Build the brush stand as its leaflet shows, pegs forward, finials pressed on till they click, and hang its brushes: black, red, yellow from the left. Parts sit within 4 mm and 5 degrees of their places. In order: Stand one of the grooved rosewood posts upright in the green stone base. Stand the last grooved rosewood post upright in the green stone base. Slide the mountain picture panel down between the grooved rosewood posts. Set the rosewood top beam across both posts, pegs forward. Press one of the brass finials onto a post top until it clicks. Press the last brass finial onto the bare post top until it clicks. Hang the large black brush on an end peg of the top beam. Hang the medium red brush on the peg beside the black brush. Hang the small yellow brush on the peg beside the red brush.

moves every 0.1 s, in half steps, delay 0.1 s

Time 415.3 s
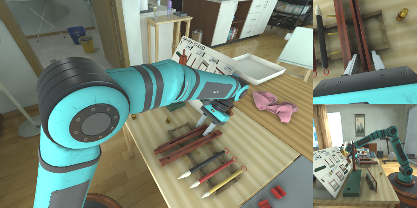C542 R552643358456586476453500588023

hold
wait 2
R498484499
R498462499
R498434499
R498410496504498500500
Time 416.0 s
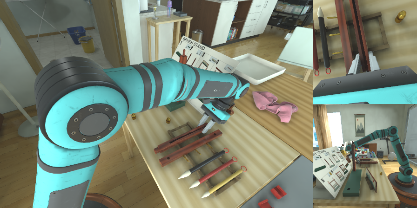C542 R552638358456587476453500588024

R497392498508496498500
R492378505514492496500
R487372518518488497500
R482370531524484495500
R476374544526480495500
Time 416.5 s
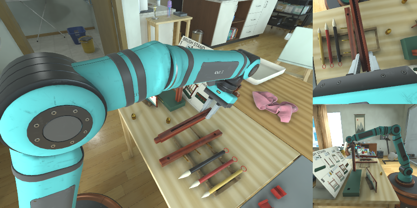C542 R551615359459590482448493585024

R472376555529478494500
R467382564531474495500
R464386572532474493500
R460392579535472493500
R459398581535472493500
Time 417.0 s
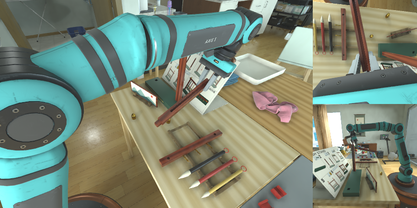C542 R545589373466594496433479571024

R456402583535470493500
R455406585535470493500
R454412586535470493500
R454420586536472494500
R454428586536472494500
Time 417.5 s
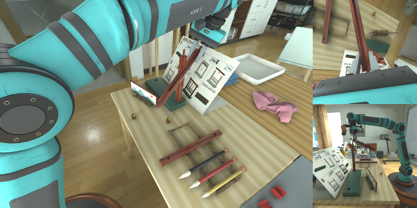C542 R535567394472595516416468543024

R452434585537472492500
R451442587537472492500
R453448588537472492500
R454458589537472492500
R455466587537472492500
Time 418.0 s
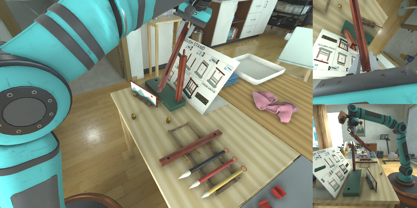C542 R526554414473589536407466514024

R455474587537474492500
R456480586537474492500
R456486586537474492500
R455492585537474492500
R456498583537474492500
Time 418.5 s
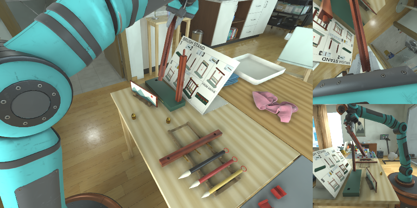C542 R517550431470580553405472488024

R457504581537474492500
R455512580539476493500
R455520580539476493500
R455534576539476493500
R457550572537476492500
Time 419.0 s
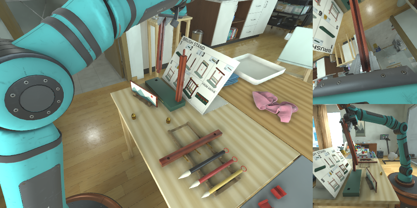C542 R506553451462562569409488461024

R463566562532480493500
R472576548526484495500
R480576530518490497500
R489566514
R495548504
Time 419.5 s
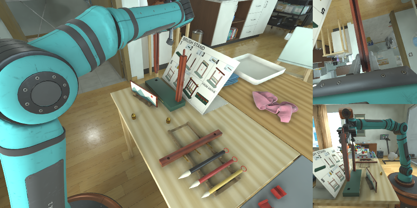C542 R501567462457551575413500450024

hold
hold
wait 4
R500498496
hold
hold
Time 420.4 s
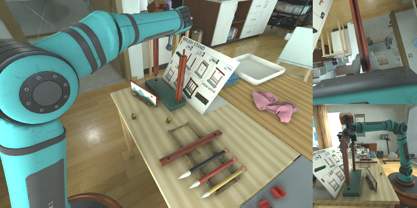C542 R500572462457551575413500450024

hold
R502510497
R502524497
R502532497
R499532497
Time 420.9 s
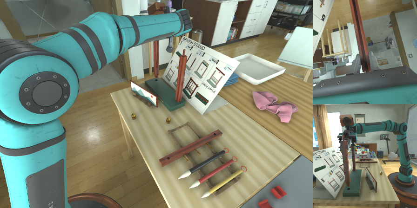C542 R501575462457550575413500450024

R499526497
R499522497
R499520497
R499522497
R499524497
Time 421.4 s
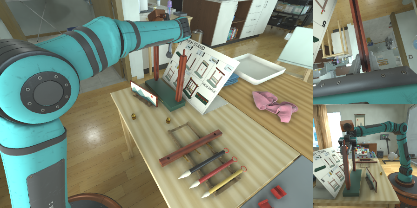C542 R501582462457550575413500450024

R499522497
R499514497
hold
hold
hold
R500502500500498500516
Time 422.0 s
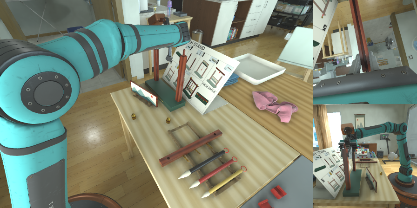C542 R501585462457550575413500450024

hold
hold
hold
R500482493
R504462489
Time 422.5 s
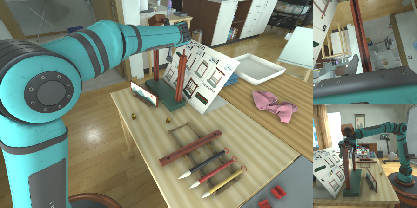C542 R501585462456550575414500449040

R507436483500502500500
R510414478
R510402476495508504500
R507400472488518512500
R503412472483528518500
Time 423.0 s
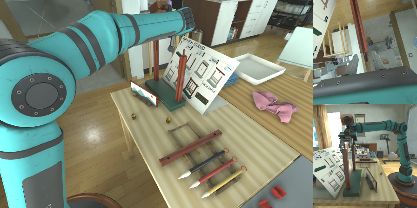C542 R503568457458551575412496453040

R499436474479532520500
R497460477479534520500
R493478480479536520500
R491488481481536521500
R490494482480536523500
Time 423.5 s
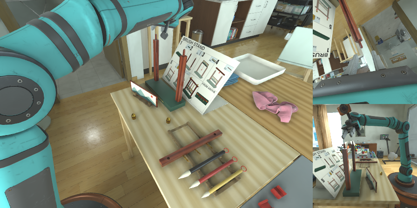C542 R502559453468557576405478477040

R491498481480536523500
R491502481480536523500
R488506481481536521500
R487508483480536523500
R485510482480536523500
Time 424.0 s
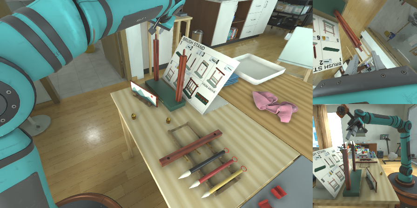C542 R500560449479564574410458511040

R488514481480536523500
R486516480481536521500
R486516480481536521500
R483516481481536521500
R483518481480536523500
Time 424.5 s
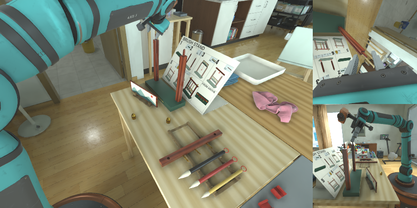C542 R497564445487572568426447541040

R483520481480536523500
R484520479480536523500
R484520479482536522500
R483520481482536522500
R482522480482536522500
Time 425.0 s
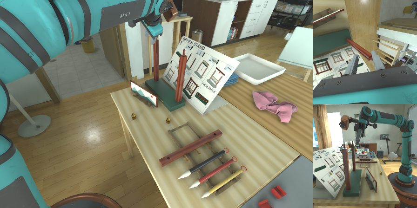C542 R493569442491579560451444567040

R482524480480536523500
R480524479480536523500
R482524480480538523500
R479524481482538522500
R482526480482536522500
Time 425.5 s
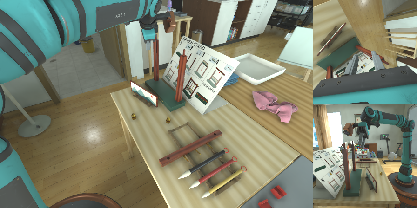C542 R489575438492586550483449584040

R479526481482536522500
R479528481480536523500
R479530481480536523500
R479530481482536522500
R479532481482536522500
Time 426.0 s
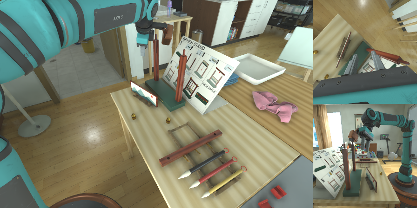C542 R485582434489591541516461591040

R478534482482536522500
R478538482480536523500
R477542484480538523500
R477546484481538521500
R476552486482536522500
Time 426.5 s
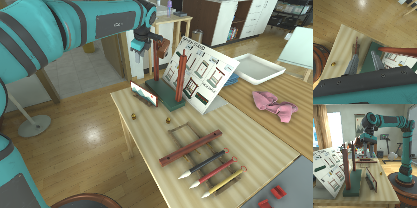C542 R479591431484594531547480586040

R476564486482534522500
R476580490482534522500
R476592493484530519500
R480594498488522512500
R484584500493512508500
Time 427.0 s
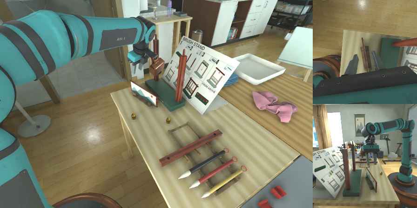C542 R475607429477594525567497574040

R490568501
R495548501
hold
hold
R499498497
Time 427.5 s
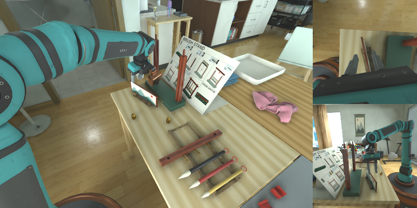C542 R473619430475594524570500571040

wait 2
R498516499
R497534501
R494548503
R495548504
R495538501
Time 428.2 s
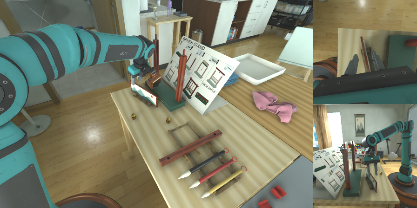C542 R472625430475594524570500572040

R497526501
R498512499
hold
hold
hold
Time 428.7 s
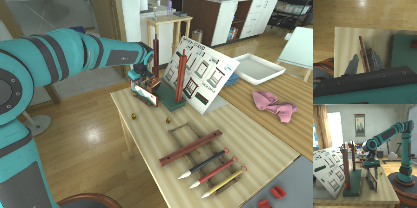C542 R472631431475594524570500571040

R499498497500500500460
hold
hold
R501496498
R501492498
